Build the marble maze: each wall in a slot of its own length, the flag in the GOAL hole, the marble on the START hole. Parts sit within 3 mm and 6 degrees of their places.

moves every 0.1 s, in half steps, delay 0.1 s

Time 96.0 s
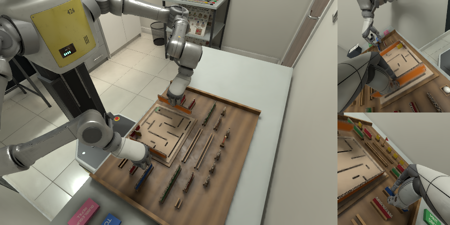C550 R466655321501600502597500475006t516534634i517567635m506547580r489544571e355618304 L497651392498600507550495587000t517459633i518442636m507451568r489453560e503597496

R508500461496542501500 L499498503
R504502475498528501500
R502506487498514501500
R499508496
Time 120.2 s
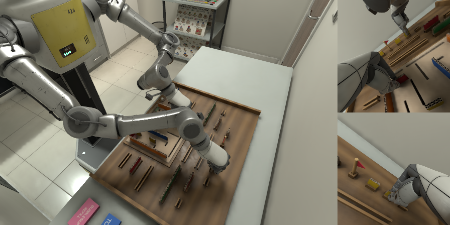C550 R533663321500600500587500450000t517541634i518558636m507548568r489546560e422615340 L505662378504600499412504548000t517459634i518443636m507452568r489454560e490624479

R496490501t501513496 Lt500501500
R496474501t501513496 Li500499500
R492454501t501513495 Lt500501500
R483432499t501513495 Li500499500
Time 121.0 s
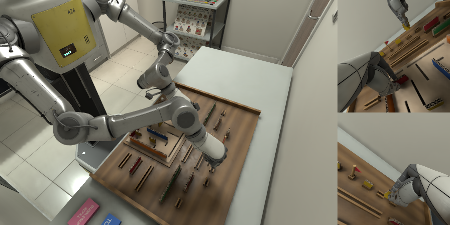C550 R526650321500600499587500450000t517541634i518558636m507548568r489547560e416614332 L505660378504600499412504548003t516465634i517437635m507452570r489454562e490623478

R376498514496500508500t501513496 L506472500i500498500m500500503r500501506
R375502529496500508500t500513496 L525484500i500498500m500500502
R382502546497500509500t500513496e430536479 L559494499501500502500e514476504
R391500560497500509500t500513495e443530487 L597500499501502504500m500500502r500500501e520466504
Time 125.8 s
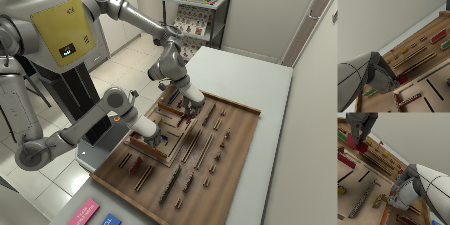C550 R476653343505600496586493449006t516534634i517566636m507547573r489543567e377638324 L514650373494600498413496550000t517458634i518441636m507451568r489453560e495614475

R551462394502498506500 Lt501489497
R555486382504500505500r500500501 Lt501489497
R552514385503500503500m499500501 Lt501489496
R545544401503500501500 Lt501489496
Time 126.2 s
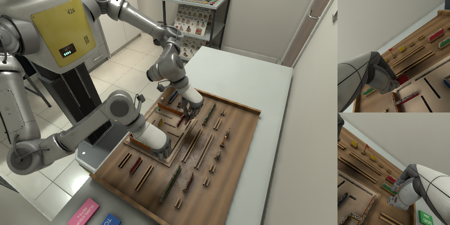C550 R485644323501600499587498450007t516534634i517567635m507547579r489543571e383628317 L513651373494600499413495550000t517458634i518441636m507451568r489453560e495614475

R531558430501500502500m500500501 Lt501489496
R517554463 Lt501489496
R506536487 Lt501489496
Lt501489496
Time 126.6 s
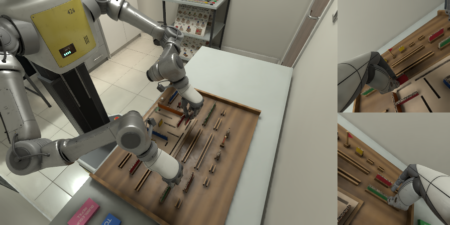C550 R492654307499600501587501450007t516534634i517567635m507547580r489543571e385625316 L513651373493600499413495550000t517458634i518441636m507451568r489453560e495614475

Lt501489497
Lt501489497
R499500503 Lt501489496
Lt501489496
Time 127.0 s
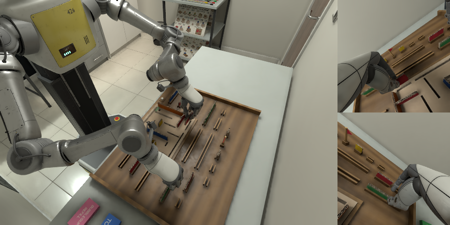C550 R493656307500600500587500450007t516534634i517567635m507547580r489543571e384626317 L513651373493600499413495550000t517458634i518441636m507451568r489453560e495614475

Lt501489496
R499498503 Lt501489496
Lt501489496
Lt501489496
R499498503 Lt501489497
Lt501490497
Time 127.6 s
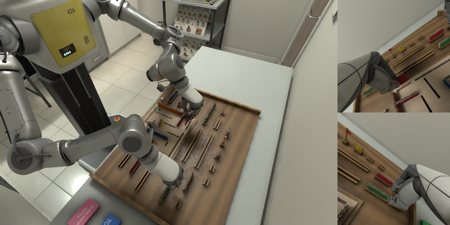C550 R493656307500600500587500450007t516534634i517567635m507547580r489543571e384627317 L513651373493600499413495550000t517458634i518441636m507451568r489453560e495614475

R499502503 L498500501t501489496
R498514501 L499512503501500497500t501489496
R498526501i500499500 L499524503503498497500t501489496
R498530501t500504500i500496500 L501528502t501489496
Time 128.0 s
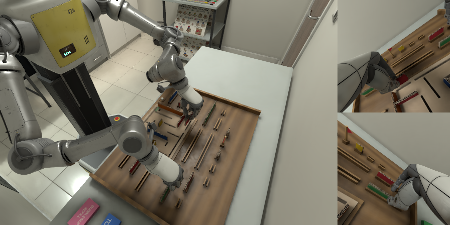C550 R493659307500600500587500450007t516534634i517567635m507547580r489543571e384627317 L513652373494600499413495550000t517458634i518441636m507451568r489453560e495615475

R498524501 L500526500t501489497
R498514501i500495500 L499522503501500504500t501490497
R499506503t500503500i500495500 L499518503504500505500t501489496
Rt501503500i501495500 L500512500t501489496
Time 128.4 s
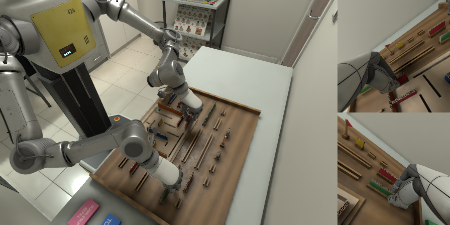C550 R493663307500600500587500450001t516537634i517562636m507547580r489543571e383629318 L514658373493600501413493549000t517458634i518441636m507451568r489453560e493617474

Rt501503500i501495500 L498508501501500502500t501489496
Rt501503501i501495500 L501504504t500490496
Rt500501500i500497499 L504502505t500490497
Rt501506498i501493497m500500498r500500499 L503502503499500496500t500489497
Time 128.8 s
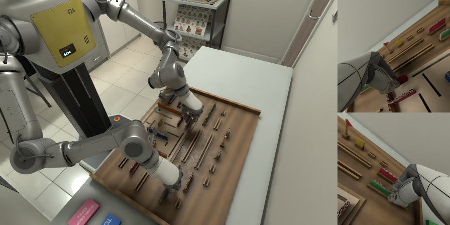C550 R493663307500600500587500450000t517539635i518559636m507547580r489543571e383629318 L514660373492600502413492549000t517458634i518441636m507451568r489453560e493618474

Rt501512495i502489494m500500496r500500497 L501502502499500492500t501489497
Rt502514495 L494504502498500488500t501489496
Rt502516495i502487495m500500497r500500497 L491506503499500484500t501489496
Rt501514496m500500497r500500497 L489510504496500482500t501489496e496508506
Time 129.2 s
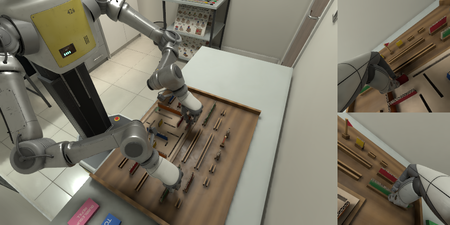C550 R493664307500600500587500450000t517541634i518558635m507547576r489543568e383629319 L514661373498600501413498549000t517458634i518441636m507451568r489453560e492619474

Rt501513496i503485495m500500497r500500497 L491510503496500487500t501489496e496508506
Rt501513496i503484494m500500497r500501497 L494506502497500492500t501489496
Rt501513496m500500497r500501497 Lt500489496
Rt501513496m500500497r500501497 Lt500490497
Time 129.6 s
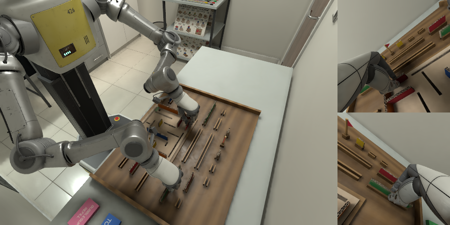C550 R493663307500600500587500450000t517541634i519557636m507547573r489544564e383629319 L513662373506600499413506549000t517458634i518441636m507451568r489453560e491620475

Rt502513496m500500497r500501497 Lt500490497
Lt500492497i501510496
Rt502513495i502485494m500501498r500501499 L499500503t500497499i500503499
Lt500500499i500499500
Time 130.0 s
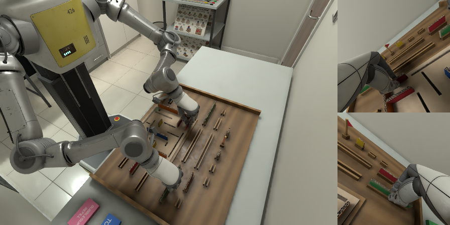C550 R493663307500600500587500450000t517541634i518557636m507547569r489545561e383629319 L513662373506600499413506549000t517458634i518441635m507451568r489453560e491621475

Rt502513496r500501499 L499498503t500501500
Li500499500
Lt500501500i500499500
R498496501 L499496503t500503500i500497500
R498482501 L499486503t500504500i500496500
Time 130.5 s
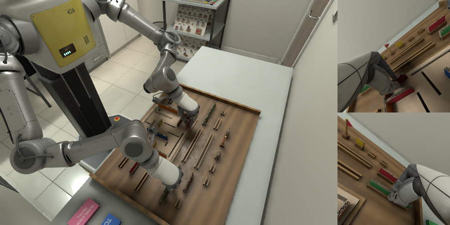C550 R493664307500600500587500450000t517541634i518557636m507548568r489546560e383629319 L513662373506600499413506549000t517460634i518439636m507451568r489453560e491621475

R499464504e507482489 L499474503t500503500m500501502r500501502
R500440519 L501464502m500499504r500502505
R503430539502498499500 L506462506t500501501i499498500m500500505r500501506
R510442575504498501500 L529474522501500502500t500502501i499497500m500503506r500501506
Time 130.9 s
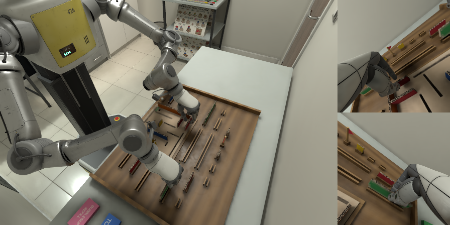C550 R493655309500600500587500450000t517541634i518557636m507548568r489546560e384627317 L513657373506600499413506549004t516463634i518435636m507451570r489455564e492619475

R517466606507500502500 L555490538499502504500m500502507r500501505
R519486626507500502500 L584496556500502506500r500502504e519474551
R519496631507500502500 L599500564500500506500t500501500m499499504r500501503e520470554
R514498618507500502500 L597498562499500504500e517472549
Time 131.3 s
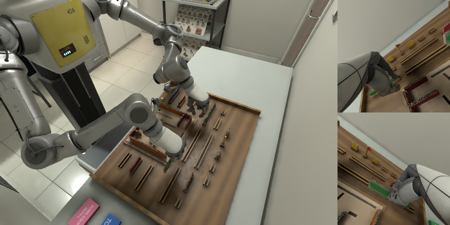C550 R496649330500600504587502451000t517541634i518557636m507548568r489546560e391628322 L526655381503600500413503550006t516465635i517433636m507453578r489456570e495615482

R511500595505500503500 L579502554501500504500e510480537
R505504559 L549502534501500502500m500500501
R501508527503500501500 L522506514
R497506505 L503504503
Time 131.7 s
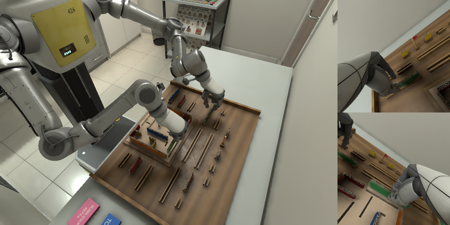C550 R499650348499600507587505450000t517541634i518557636m507548568r489546560e398631330 L540656390500600500413500550007t516466635i517432636m507453580r489456571e498610490

hold
hold
R498498501
hold
hold
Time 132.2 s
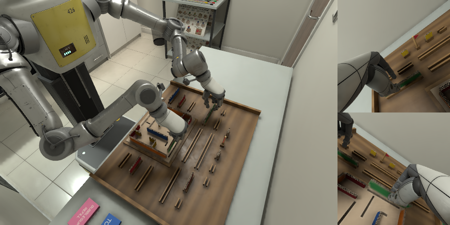C550 R499651348498600508587505451000t517541634i518557636m507548568r489546560e399631330 L541656390500600500413500550007t516466635i517432636m507453580r489456571e498611491

R497498499 L497498499
hold
L497498499
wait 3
R499510498499502503500 L498514501
R503520497499504504500 L499528503t500497500i500503500
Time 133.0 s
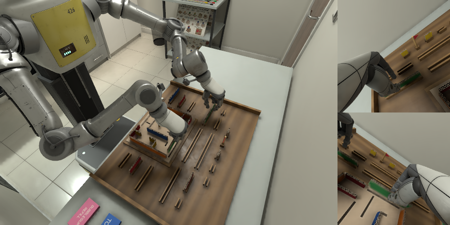C550 R499651348498600508587505450000t517541634i518557636m507548568r489546560e398631330 L541657390500600500413500550007t516466635i517432636m507453580r489456571e498611490

R504526499 L499532503t501494500i501506500
R500526500 L499524503
R499522503501500502500 L496514501t501495500i501506500
R499516503504500505500 L496506501t501495500i500506500
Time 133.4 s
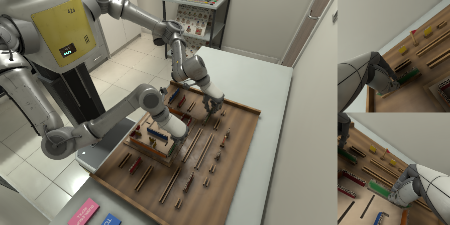C550 R499657347496600508586507449000t517541634i518557636m507548568r489546560e399632332 L541663390500600500413500550000t517460635i518438636m507453580r489456571e496614490

R499510503 L498502501t501495500i500506500
R498508501 Lt500497499i500504499
R499504498 Lt501493497i502508496m500500498r500500499
R501502496 Lt501488495i502512495m500500496r500500497
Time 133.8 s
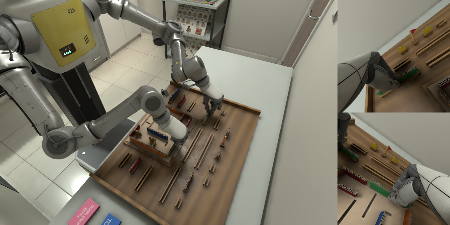C550 R499659347494599510586510449000t517541634i518557636m507548568r489546560e399633332 L541663390500600500413500550000t517460635i517442636m507453580r489456571e496614490

R500500494t502514495i502486495m500500499 Lt501485494i502512494
R498502494497500497500 Lt501486495i502513495m500500497r500500497
R495502497496500493500 Lt501487496m500500497r500500497
R492504501493500492500 Lt501488496i503514495m500500497r500500497
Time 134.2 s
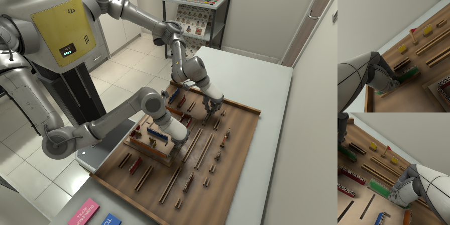C550 R500660346495600508586508449000t517542634i518558636m507548568r489546560e398633332 L541664390500600500413500550000t517457634i517441636m507453576r489456567e496614490

R491506505491500492500 Lt501488496m500500497r500499497
R492510507487500494500e491506499 Lt500488496m500500497r500499497
R494510508487500494500 Lt500488496m500500497r500499497
R496506508489500493500 Lt501488496m500500497r500499497
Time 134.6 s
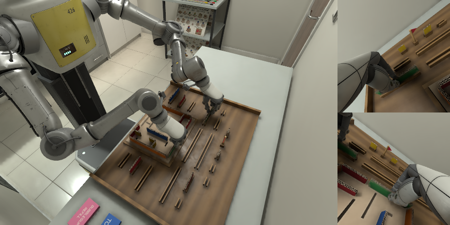C550 R499661347500600501586500449000t517542634i518558636m507548567r489546560e396635332 L541664390500600500413500550000t517457634i519441636m507453572r489455563e496614490

R496504506 Lt501488496m500500497
Lt501488496m500499498r500499498
Lt501488496m500499498r500499499
Lt501488496
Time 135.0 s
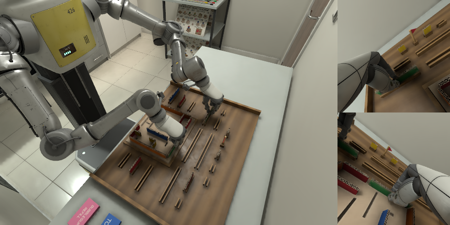C550 R499662348503600498586496449000t517542634i518558636m507548567r489546560e395636332 L541664390500600500413500550000t517457634i519441636m507452568r489454561e496614490

Rt502510497i502489496 L498494501
Rt501503499i501496499 L496480501
R498498501t500499500i500501500 L493460504
L480440511e515470512
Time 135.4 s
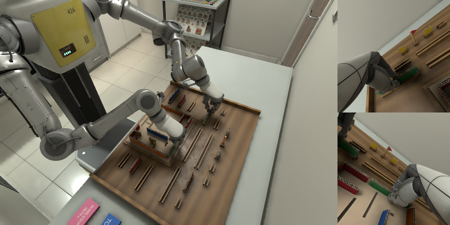C550 R499662348503600498586497449000t517541634i518559636m507548567r489546560e395636332 L540661390500600500413500550000t517457634i519441636m507452567r489454560e496614490

Rt500499500i500501500 L467430520503500501500
L446444527
R498496501t500497500i500503500 L425470529
R498480501t499494500i499507499m500499503r500499503 L402490529504500501500
